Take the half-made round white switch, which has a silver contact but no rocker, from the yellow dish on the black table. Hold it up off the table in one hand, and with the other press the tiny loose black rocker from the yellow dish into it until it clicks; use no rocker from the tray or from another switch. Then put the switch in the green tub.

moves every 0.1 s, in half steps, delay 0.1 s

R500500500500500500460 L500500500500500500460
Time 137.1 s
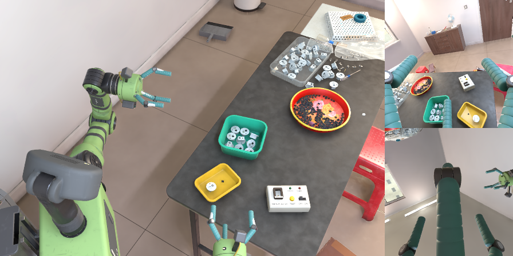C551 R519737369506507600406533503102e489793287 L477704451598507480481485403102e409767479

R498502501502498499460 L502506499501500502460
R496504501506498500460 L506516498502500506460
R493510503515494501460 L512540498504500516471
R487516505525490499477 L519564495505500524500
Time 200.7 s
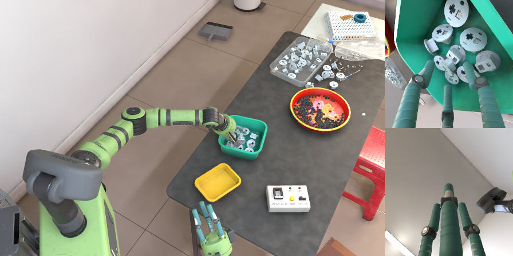C551 R500749379469425559417551522036e455811323 L536815501548581532455555429051e439762475

L469404480
L466394478
L470402481
L477420483
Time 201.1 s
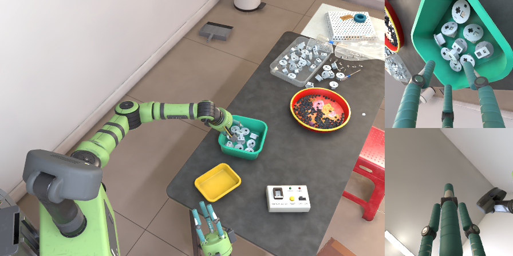C551 R500749379469425559417551522036e455811323 L531799498548581533456555429051e433756479

L485448489
L492472495
hold
hold
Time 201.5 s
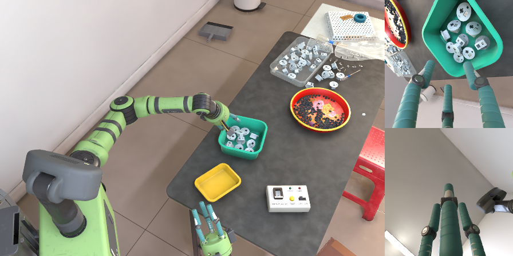C551 R500748379469425559417551522036e455811323 L528791496548581533455555429051e431753480

hold
hold
hold
hold
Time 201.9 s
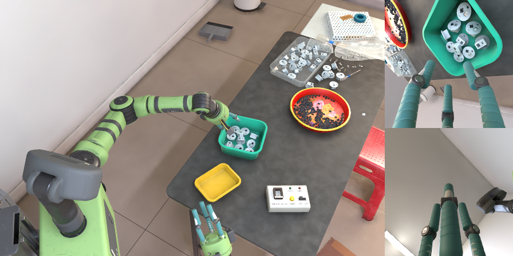C551 R500748379469425559417551522036e455811323 L528791496548581532455555429051e431753480

hold
hold
hold
hold
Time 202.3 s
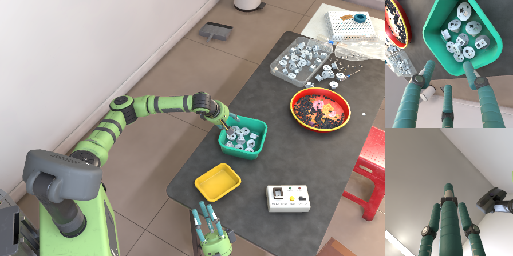C551 R500749379469425559417551522036e455811323 L528791496548581532455555429051e431753480

done
